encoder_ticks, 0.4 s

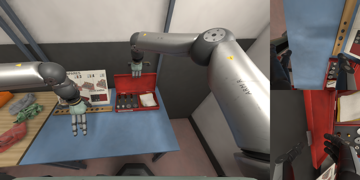R joints 112 1 -117 62 -61 8 -30, 746 -4 257, 45 4 -89, -89 -7 -45, 55, tips 0 -40 145, 23 33 147, 0 34 147, -23 34 147. L joints 123 59 -122 132 -77 10 -15, 401 285 183, 0 1 -100, 100 9 1, 126, tips 0 76 145, 23 -102 129, 0 -74 146, -23 -102 129. Torso joints 790. Base. Head 0 45. Camera 137 2 669, 70 0 -71, 0 -100 0
3317,2063,714,2753,1355,2145,1705,55,0,-40,145,23,33,147,0,34,147,-23,34,147,3447,2714,662,3554,1170,2157,1880,126,0,76,145,23,-102,129,0,-74,146,-23,-102,129,790,0,0,2048,2048,2560

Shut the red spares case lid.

3295,2029,696,2673,1367,2167,1675,50,0,-35,145,23,32,147,0,33,147,-23,33,147,3448,2714,663,3554,1170,2158,1880,126,0,76,145,23,-102,129,0,-74,146,-23,-103,129,790,0,0,2048,2048,2560
